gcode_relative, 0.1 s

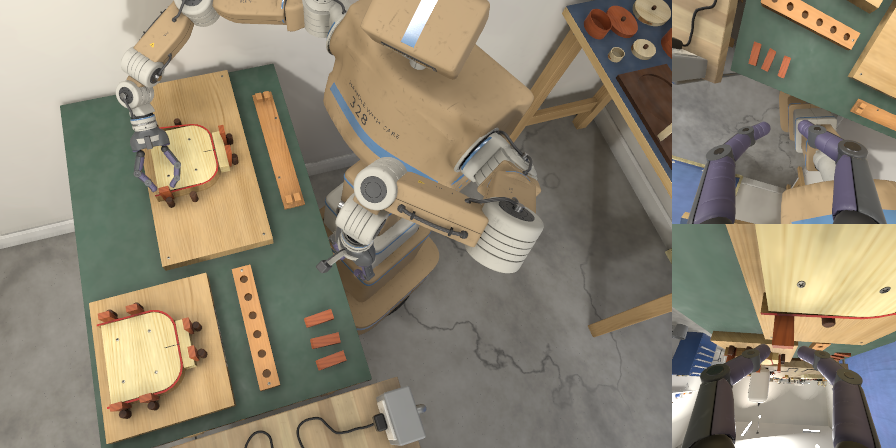R 524 -327 116, 32 65 -69, -91 42 -2, 31, tips 0 -24 146, 0 24 146. L 361 190 333, 0 0 -100, 0 -100 0, 32, tips 0 24 146, 0 -24 147. Base. Camera 644 374 1327, -30 -25 -92, -74 66 6

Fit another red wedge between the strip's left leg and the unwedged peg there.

T1 G91 G1 X-5.9 Y11.8 Z10.4 A-0.8 B0.7 C0.0 S31.5
T2 G91 G1 X0.0 Y0.0 Z0.0 A0.0 B0.0 C0.0 S32.3
